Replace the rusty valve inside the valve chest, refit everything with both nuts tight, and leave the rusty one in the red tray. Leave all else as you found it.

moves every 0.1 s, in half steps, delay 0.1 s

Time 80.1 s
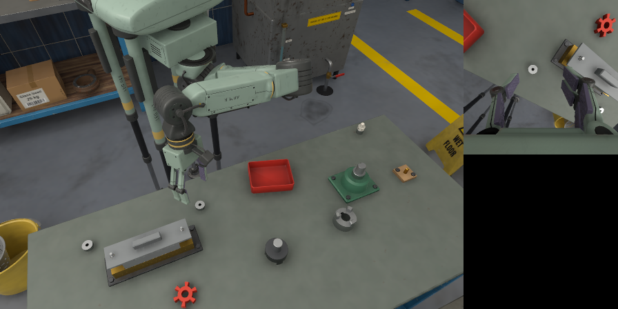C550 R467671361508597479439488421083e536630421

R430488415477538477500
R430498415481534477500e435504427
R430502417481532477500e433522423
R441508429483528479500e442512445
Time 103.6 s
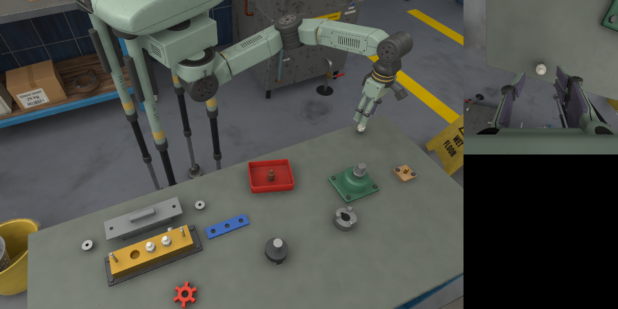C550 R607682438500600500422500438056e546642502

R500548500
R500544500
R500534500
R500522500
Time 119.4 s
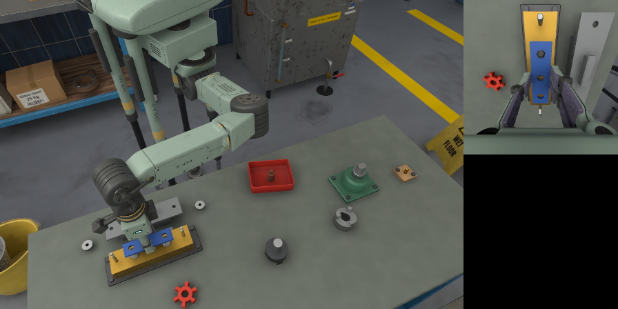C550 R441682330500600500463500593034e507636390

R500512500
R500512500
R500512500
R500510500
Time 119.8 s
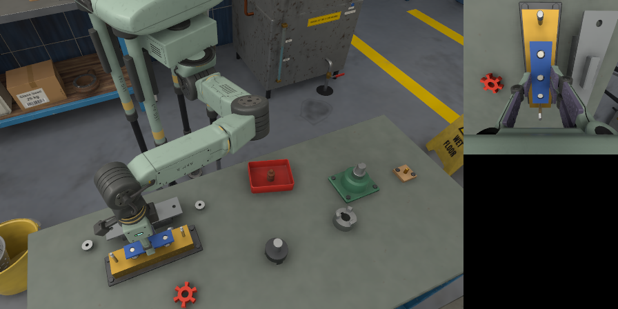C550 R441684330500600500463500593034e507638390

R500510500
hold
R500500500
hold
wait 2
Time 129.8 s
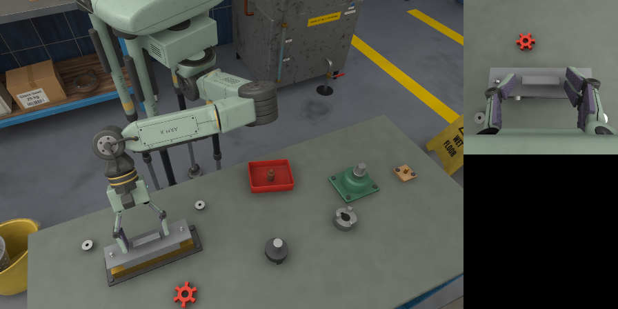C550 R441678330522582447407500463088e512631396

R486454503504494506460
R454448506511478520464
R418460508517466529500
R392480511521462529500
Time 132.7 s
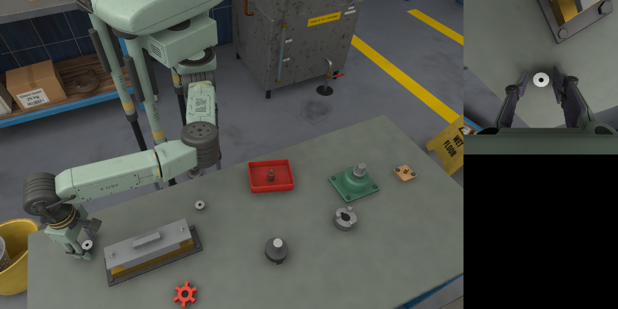C550 R396699335500600500485500401045e475648377

hold
hold
hold
hold
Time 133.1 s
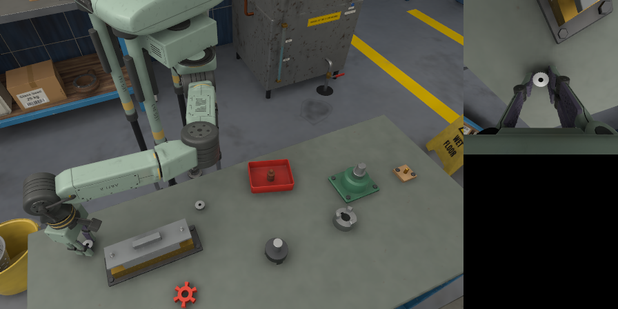C550 R396699335500600500485500401027e475648378

R500500500500500500495
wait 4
R500482500500496500500
R500460500500492500500
R500432500500486500500
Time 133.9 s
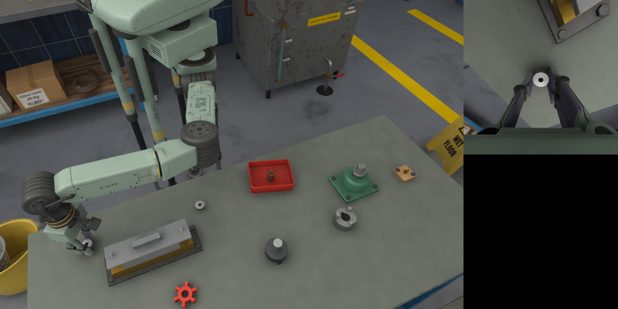C550 R396696335500600500487500401026e475648378

R502414498500482500500
R516402491500476500500
R535408482500470500500
R563432465500470500500
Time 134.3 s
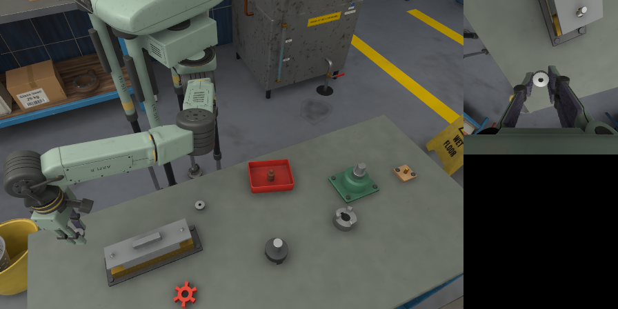C550 R398678334500600500503500400026e473639380

R582464452500472498500
R582492452500476498500
R570506461500480500500
R551516472500484500500
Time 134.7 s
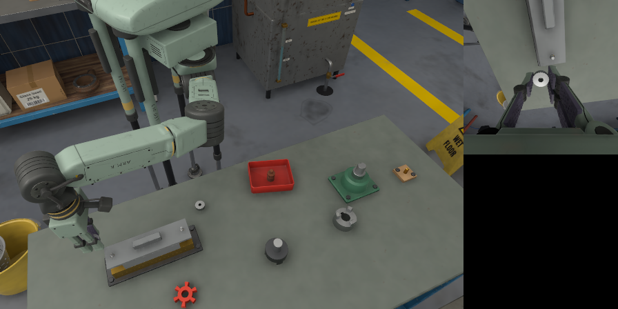C550 R414671325500600500522500403026e479634382

R535520480500486500500
R518520489500490500500e514516497
R506516496
R502510500498498498500
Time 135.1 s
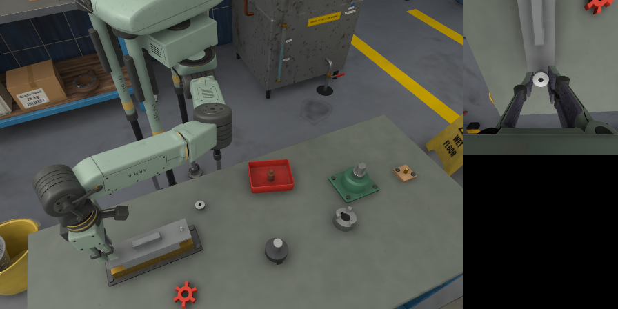C550 R421675321500600500531501405026e484636382

hold
R500498500500500500500
hold
hold
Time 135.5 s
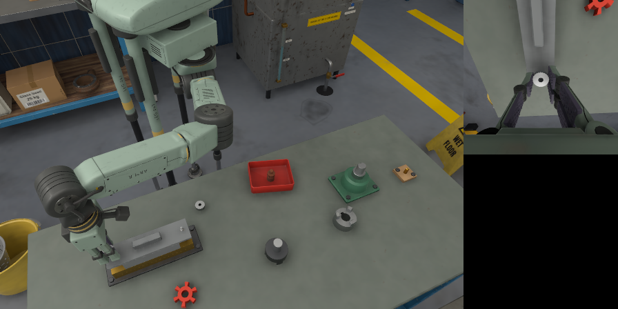C550 R421676321500600500532500405026e484637382

hold
R500504500
R500506500
R500510500
R500510500
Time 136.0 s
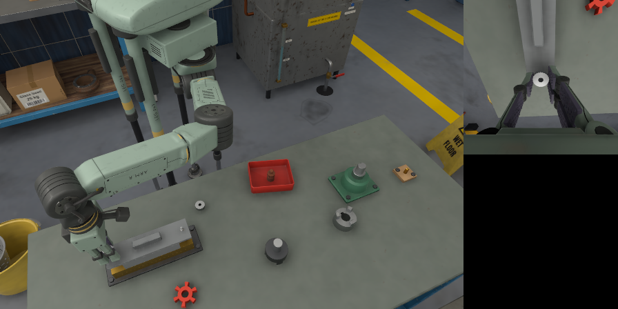C550 R421677321500600500532500405026e484637382

R500510500
R500512500
R500510500
R500500500
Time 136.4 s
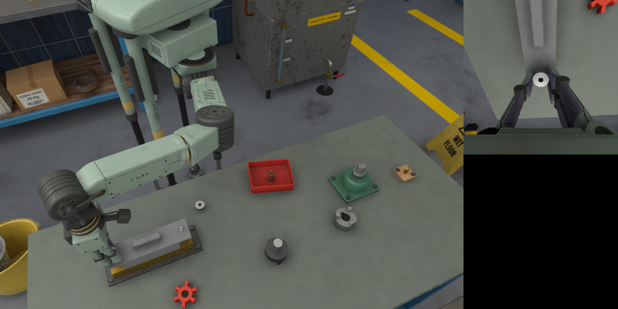C550 R421679321500600500532500405026e485638382

hold
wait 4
R498500498500548500500
R498500498500598500500
R500500500500616500500
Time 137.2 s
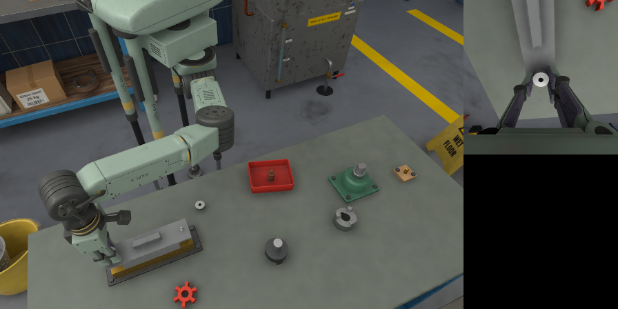C550 R421679321500600500518500402026e485639381

R500500500500618500500
R500500500500616500500
R498500500500616500500
R498500500500616500500
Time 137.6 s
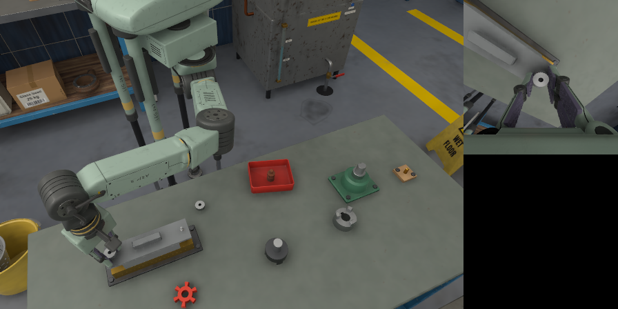C550 R421679321500600500436500423026e485640381

R498500500500618500500e500494502
R500500500500618500500
R500500500500616500500
R500500500502618500500
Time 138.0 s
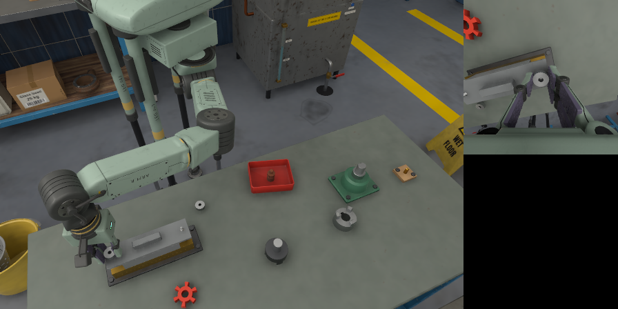C550 R421679321500600500400500499026e485640381

R498500500500618500500
R498500500500618500500e500498500
R500500500500618500500e502488504
R500500500500616500500
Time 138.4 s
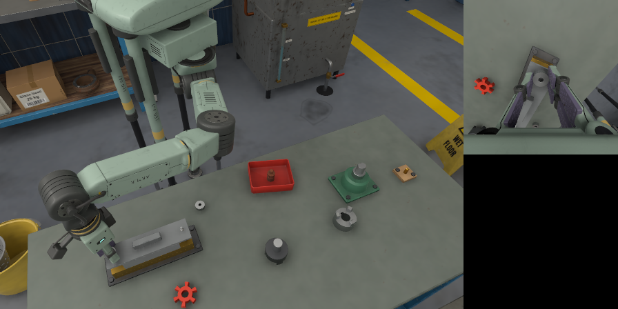C550 R421679321500600500436500577026e485641381

R500500500500616500500
R500500500500616500500
R500500500500614500500
R500500500500616500500e500500500
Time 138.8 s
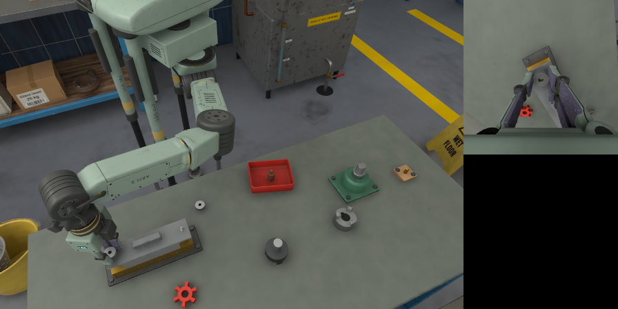C550 R421679321500600500518500598026e485641381

R500500500500620500500e500486504
R500500500500616500500
R500500500500616500500
R500500500500616500500
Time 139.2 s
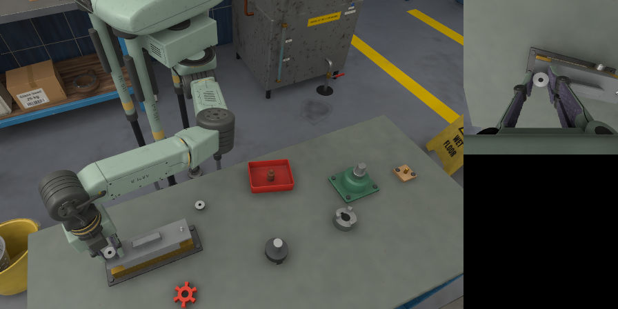C550 R421679321500600500587500549026e485640381

R500500500500620500500
R500500498500616500500
R500500498500610500500
R500500498500566500500
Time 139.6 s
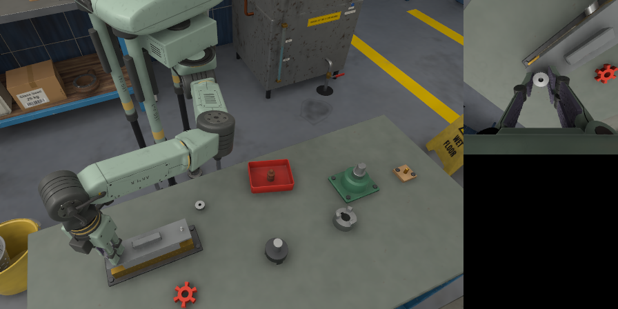C550 R421679321500600500593500464026e485642380

R500500498498524500500
hold
hold
R500500498500500500510
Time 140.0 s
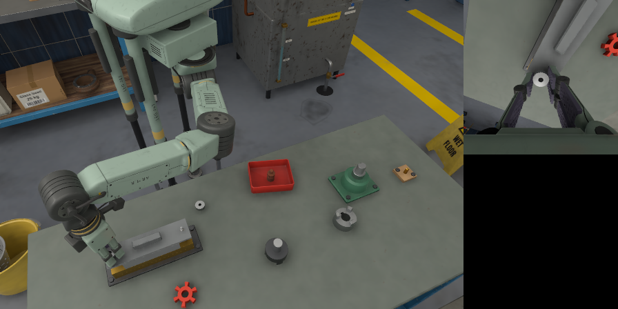C550 R421679321500600500578500438026e485643380

hold
hold
R500500500
R500500500500490500500
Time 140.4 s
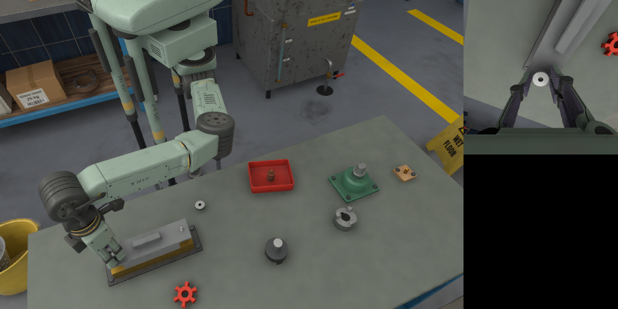C550 R421679321500600500578500438037e484643380

R500500500500452500500
R500500500500414500500
R500500500500396500500
R500500500500388500500
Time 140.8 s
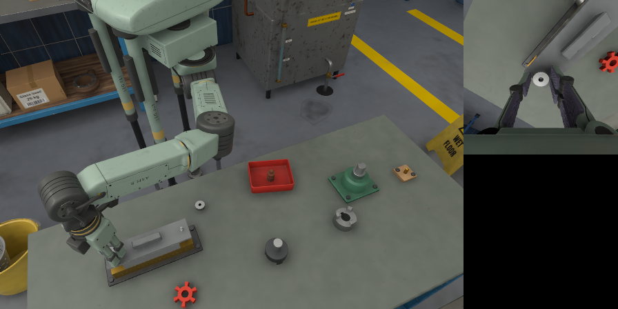C550 R421679321500600500594500467036e485642380

R500500500500392500500
R500500500500390500500
R500500500500392500500
R500500500500388500500
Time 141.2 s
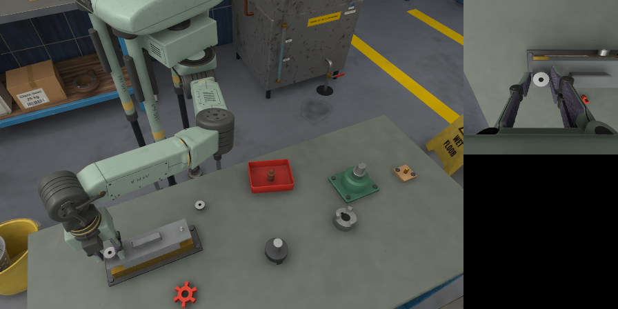C550 R421679321500600500588500547036e485640381

R500500500500392500500
R500500500500390500500
R500500500500392500500
R500498500500390500500
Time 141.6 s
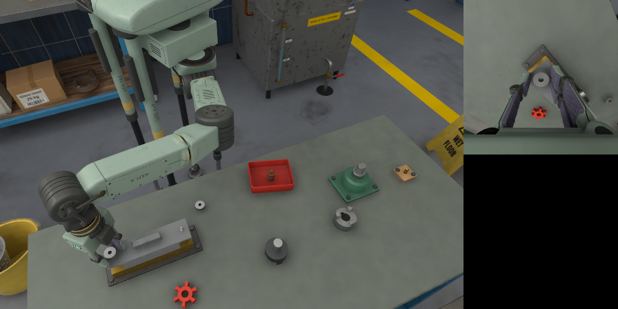C550 R421679321500600500525500597036e485638382

R500500500500388500500
R500500500500390500500
R500500500500390500500
R500500500500390500500
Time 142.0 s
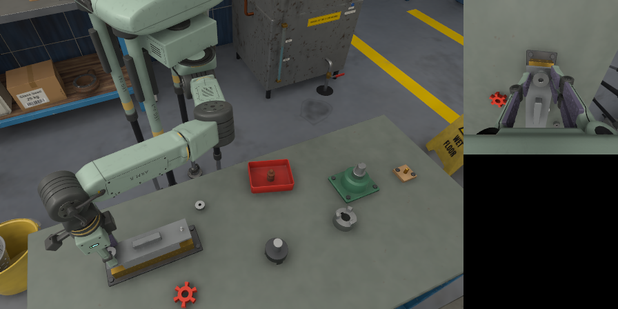C550 R421679321500600500446500584036e485635383

R500500500500390500500
R500500500500390500500
R500498500500392500500
R500500502500390500500
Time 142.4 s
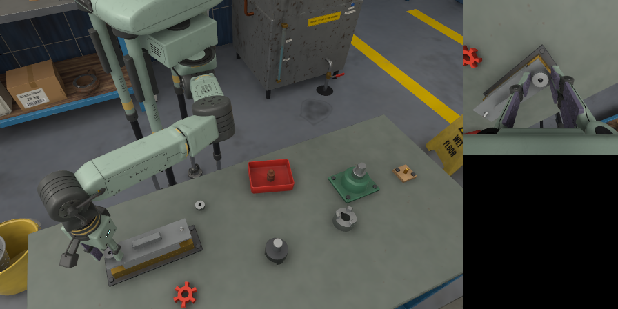C550 R421679321500600500402500517036e484632384

R500500500500388500500
R500500500500390500500
R500500500500388500500e500502498
R500500500500388500500e502510496
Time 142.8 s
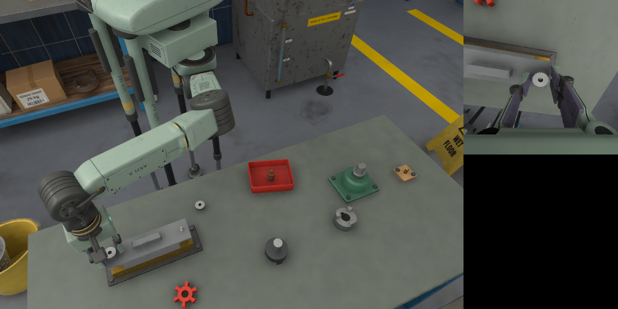C550 R421679321500600500420500439036e484628385

R500502500500390500500
R500500500500390500500
R500498502500390500500
R500498500500396500486
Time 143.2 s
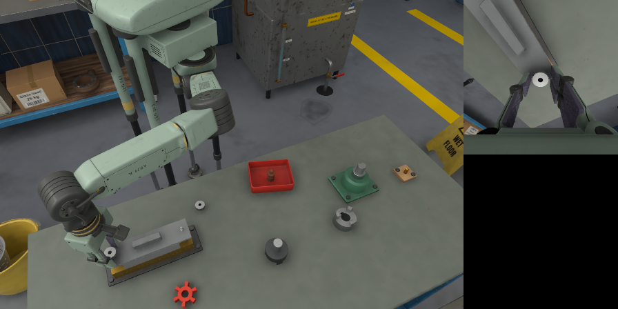C550 R421679321500600500491500400036e484628385

R500500500500436500500
R500500500500478500500
hold
hold
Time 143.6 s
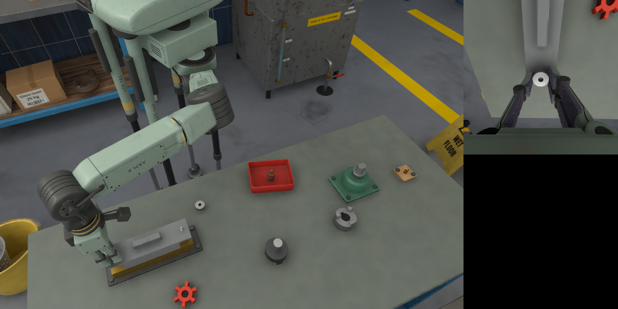C550 R421679321500600500540500408027e483625386

hold
R500500500500508500495
R500500500500546500500
R500500500500586500500
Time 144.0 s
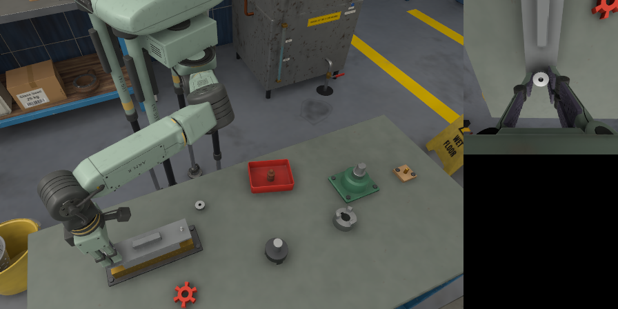C550 R421679321500600500538500407026e483625386

R500500500500606500500
R500500500500610500500
R500500500500610500500
R500500500500610500500
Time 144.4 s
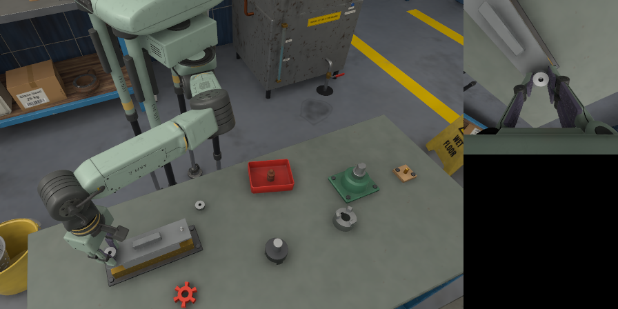C550 R421679321500600500466500406026e484629385

R500500500500608500500
R500500500500612500500
R500500498500610500500
R500500500500608500500
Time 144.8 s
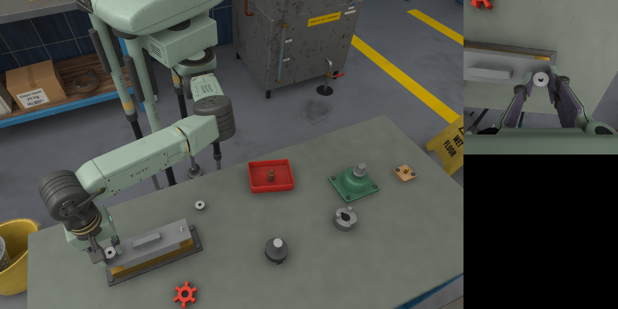C550 R421679321500600500408500461026e485632384

R500500500500608500500
R500500500500610500500
R498500500500610500500
R498500500500608500500
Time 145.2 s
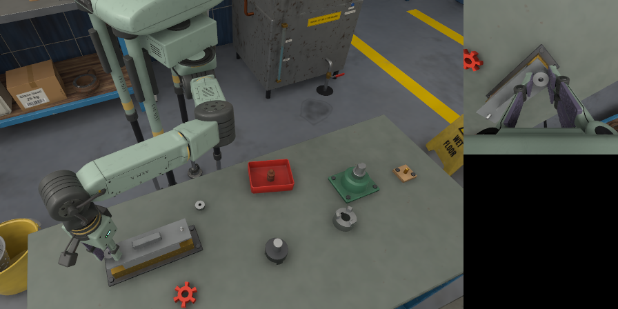C550 R421679321500600500409500542026e485635383

R498500500500612500500
R500500500500612500500
R500500500500612500500
R498500500500610500500
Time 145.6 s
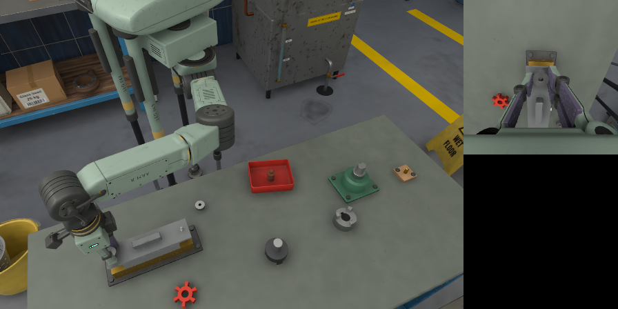C550 R421679321500600500468500595026e485638382

R498500500500612500500
R498500500500612500500
R500500500500612500500
R500500500500610500500
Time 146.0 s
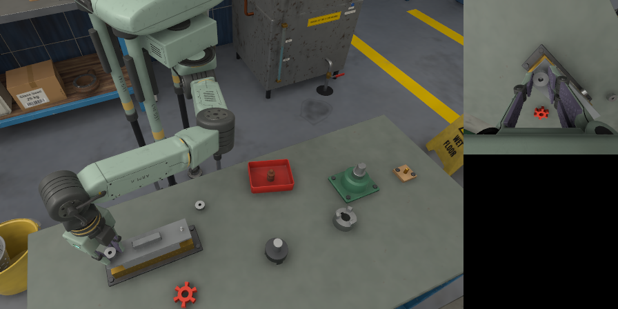C550 R421679321500600500549500587026e485640381

R500500500500610500500
R500500500500608500500e500498500
R500500500500612500500e500490502
R500500500500610500500
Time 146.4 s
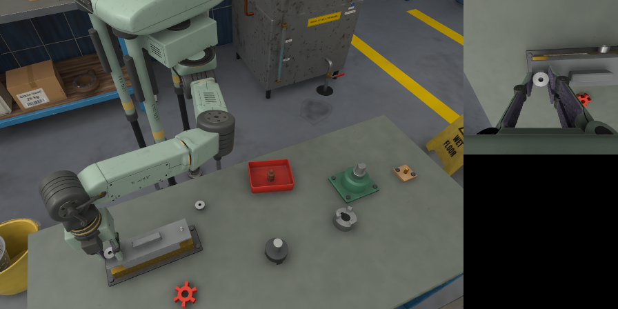C550 R421679321500600500597500523026e485641381

R500500500500612500500
R500500500500602500500
R500500500500564500500
hold
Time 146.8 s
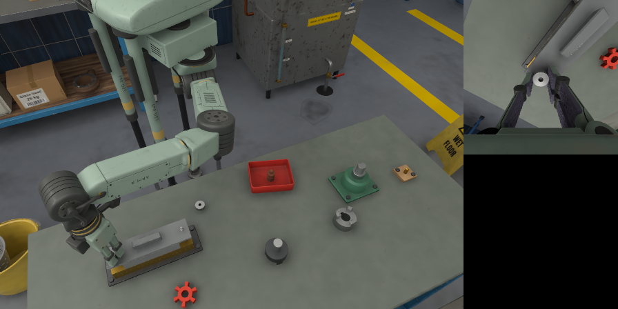C550 R421679321500600500584500446026e485641381

hold
R500500500500500500500
R500500500500500500510
hold
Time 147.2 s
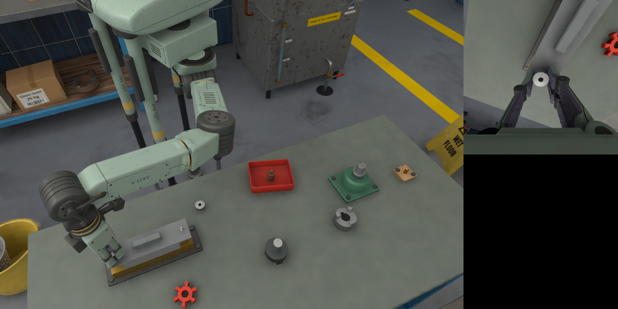C550 R421679321500600500578500437026e485642381

hold
hold
R500500500500492500500
R500500500500454500500
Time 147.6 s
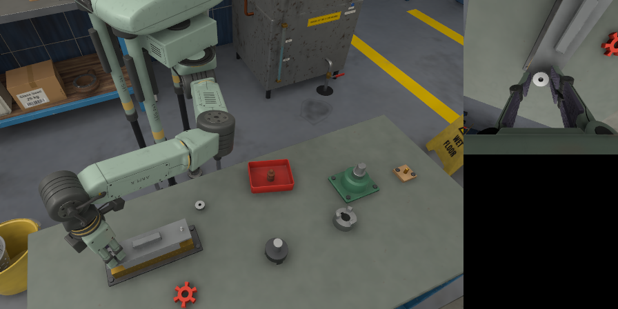C550 R421679321500600500579500438036e485642381

R500500500500414500500
R500500500500394500500
R500500500500390500500
R500500500500390500500
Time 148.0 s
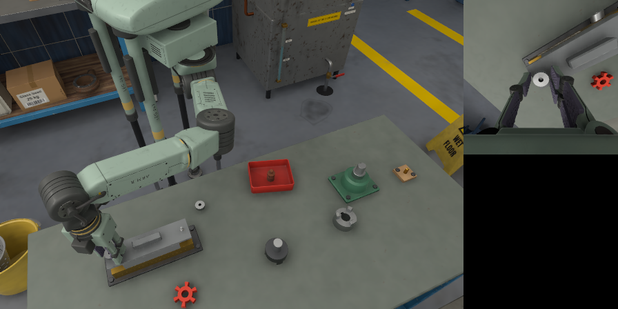C550 R421679321500600500600500497036e485640381

R500500500500392500500
R500500500500388500500
R500500500500390500500
R500500500500392500500
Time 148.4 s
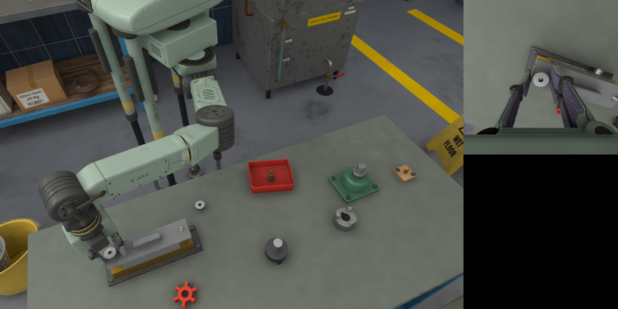C550 R421679321500600500570500572036e485638382

R500498500500390500500
R500500500500390500500
R500500500500390500500
R500500500500390500500
